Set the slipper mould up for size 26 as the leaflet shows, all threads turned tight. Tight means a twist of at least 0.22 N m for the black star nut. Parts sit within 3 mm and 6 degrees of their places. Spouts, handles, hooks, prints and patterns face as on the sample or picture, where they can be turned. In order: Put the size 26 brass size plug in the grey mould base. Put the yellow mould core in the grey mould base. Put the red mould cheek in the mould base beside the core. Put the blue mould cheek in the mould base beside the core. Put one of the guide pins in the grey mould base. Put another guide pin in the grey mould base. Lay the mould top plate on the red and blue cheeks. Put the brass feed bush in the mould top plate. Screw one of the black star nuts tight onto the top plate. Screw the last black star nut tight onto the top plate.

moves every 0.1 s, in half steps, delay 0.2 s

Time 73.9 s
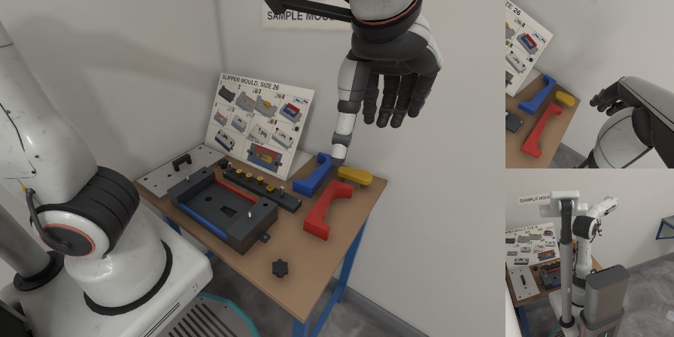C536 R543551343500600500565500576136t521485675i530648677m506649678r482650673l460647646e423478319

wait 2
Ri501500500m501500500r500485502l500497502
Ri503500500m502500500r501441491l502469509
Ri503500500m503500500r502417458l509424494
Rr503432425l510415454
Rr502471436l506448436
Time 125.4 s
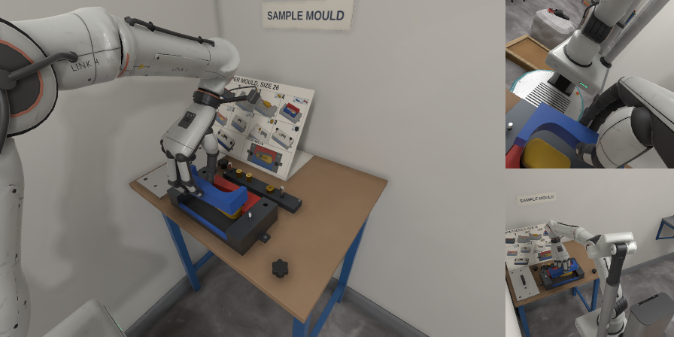C536 R461595367501600500433500425026t521541676i535588679m510590678r486561580l469559572e435509304

hold
hold
hold
R502496494501504506500
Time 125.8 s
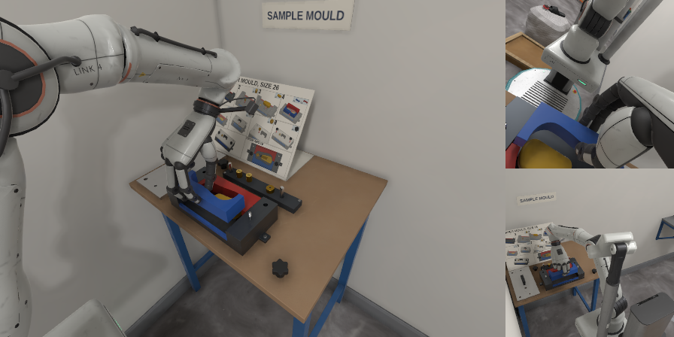C536 R460599367500600499432500427026t521541676i535588679m510590678r486561580l469559572e435509305

R503500492502506508500
R502502494502504508500
R501500496504502505500
R501502496504500501500
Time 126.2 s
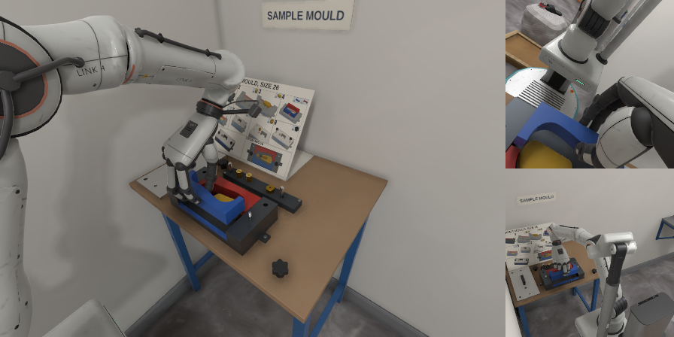C536 R460600366497600500430498428026t521541676i535588679m510590678r486561580l469559572e436510305

R499502494506500499500
R497502493504500498500
R500500493505500496500
R500500493505500496500
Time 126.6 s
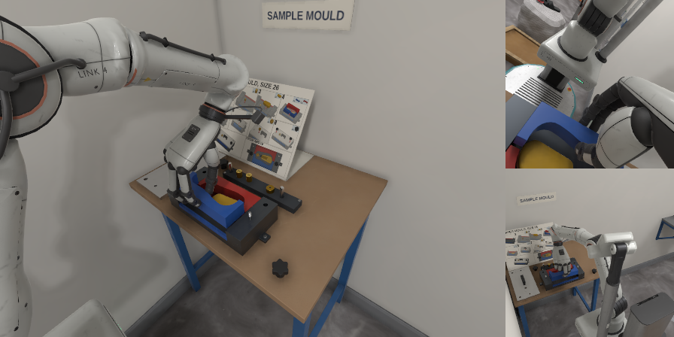C536 R460602366495600503430498429026t521541676i535588679m510590678r486561580l469559572e437509304

R499502494505500496500
R498506496506500494500
R496508495505500492500
R493508496505502489500
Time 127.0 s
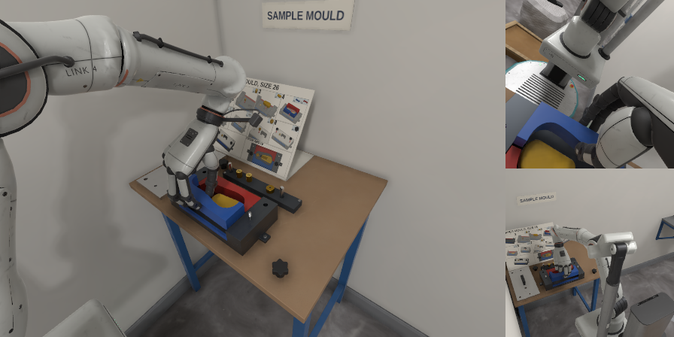C536 R460604365497600506430502429026t521541676i535588679m510590678r486561580l469559572e435508301

R495512497505500489500
R495512497505500489500
R495512497505500492500
R496510495
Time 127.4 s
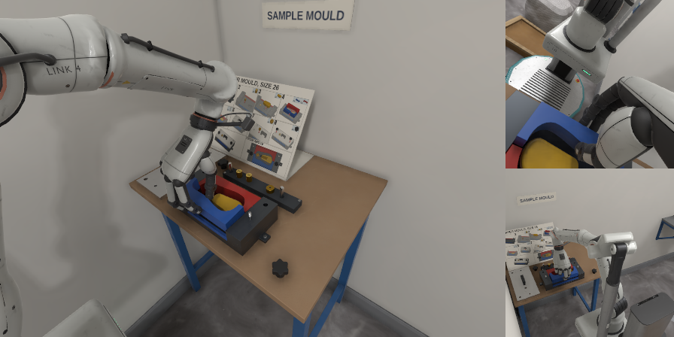C536 R459607365505599509430510429026t521541676i535588679m510590678r486561580l469559572e433506299

R501510496
R501506498499500502500
R501504498498500503500
hold
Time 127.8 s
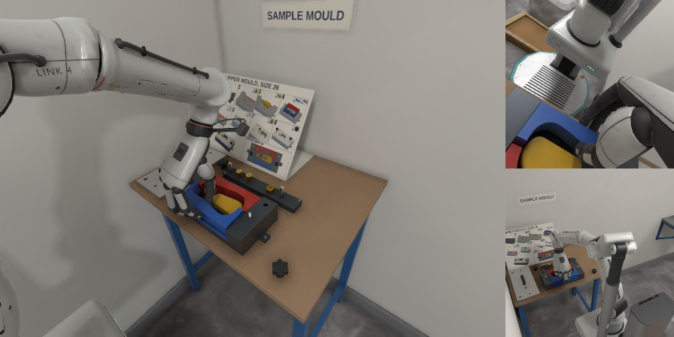C536 R459611365509599511431514429026t521541676i535588679m510590678r486561580l469559572e432505298

R499496497500500500500
hold
hold
R499500494t503516496i498491498m499492497
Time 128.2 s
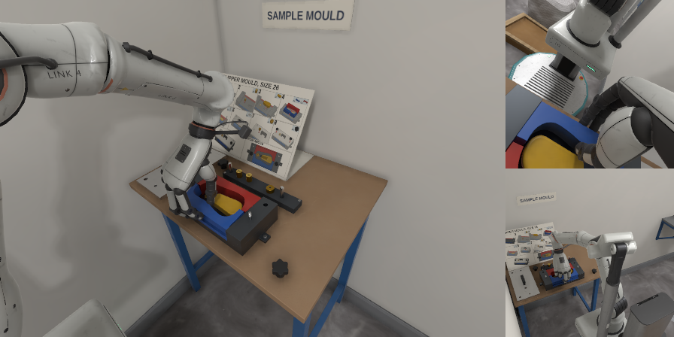C536 R459612365507599510430512429026t521541676i535588679m510590678r486561580l469559572e433506300

Rt500499500i500499500m500499500
R497498493i500501500m500501500
R496496495t500500499i500503500m500502500
R496494495t500500499i500503500m500503500
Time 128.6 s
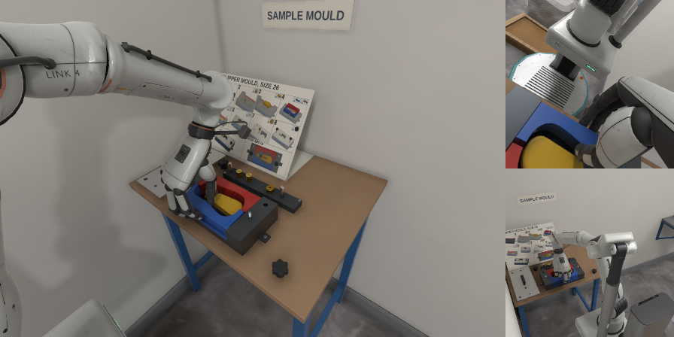C536 R459612365508599510430512429029t521538677i535587679m509589678r486561580l469559572e433506299

R497490493t500500499i500504500m500504500
R495488492t501500500i500507500m500504500r500500504l501498504
R496486495t501502500i499505500r500499506l500498504
R498484496r500495507l501497508
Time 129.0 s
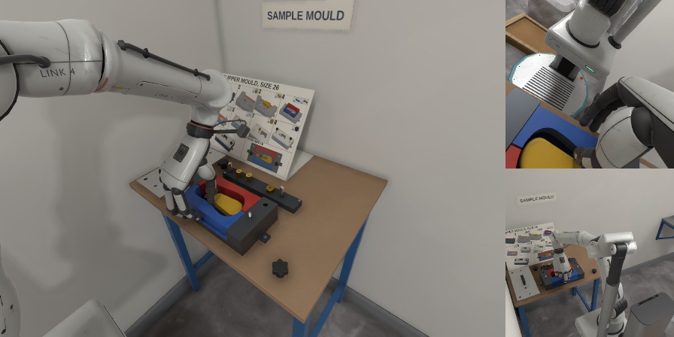C536 R458611365508599510430512429037t521534676i535592679m509593678r486561580l469559572e432506298

R501480498t500502500r500498507l500499505
R501474498t500502500r500501505l501500504
R499470497i500499499r500501505l501500502
R499474497l501500502
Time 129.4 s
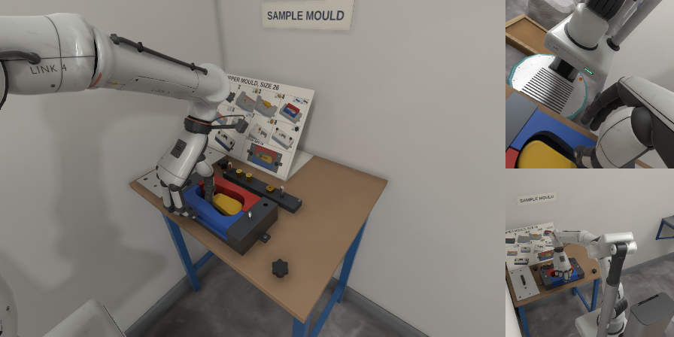C536 R458607364508599510431512429038t522536677i534596679m509595678r486557589l469556580e431505297

R501482498l500500502
Rr500499502l500500502
Rr500499501
R499498497l501499501
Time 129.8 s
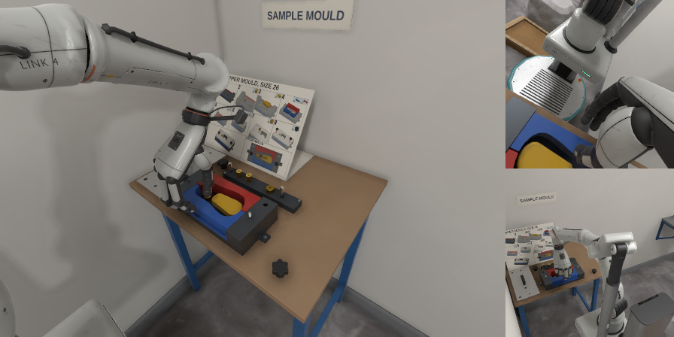C536 R458603364508599510431512429036t522537677i534595678m509595678r486558593l470556582e431504296

Rl501499501
Ri500501500
Rt499495501i499508502m499495496
Rt499479503i497526504m498477480
Rt500466502i496541501m498470457
Rt501456498i492537498m500474444
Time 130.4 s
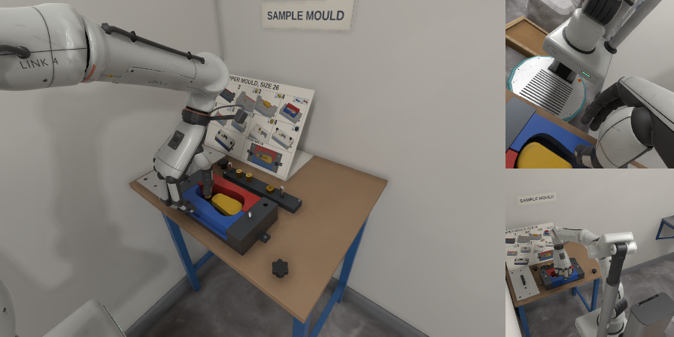C536 R458603364508599510430512429038t522536677i533597678m509594677r486557594l470555584e431504296

Rt500468496i492525495m501489457
Rt500482496i493512496m501500475
Rm501501489
Rm501501495
